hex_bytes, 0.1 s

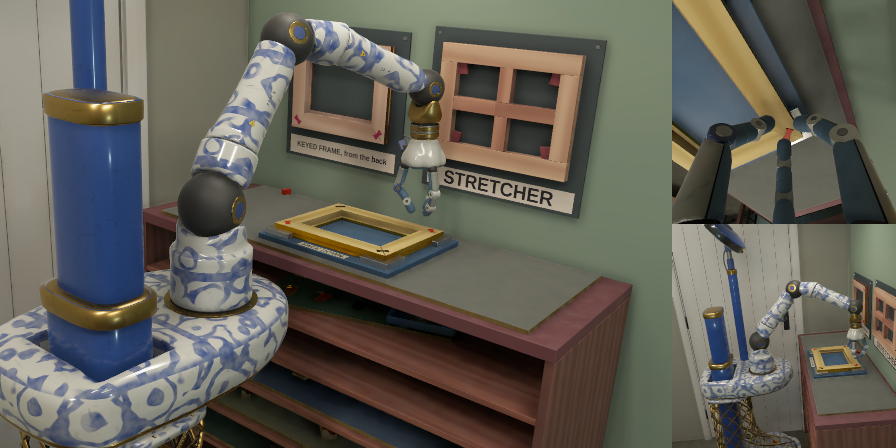R 206 433 1533, 5 100 -1, 99 -5 -11, 25, tips 0 -21 147, 18 11 146, -18 10 147. Base. Camera 519, 2 30 95, 100 -6 0

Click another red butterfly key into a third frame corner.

8B478B7EA7B9807664D17800800800800800800800800800800800800
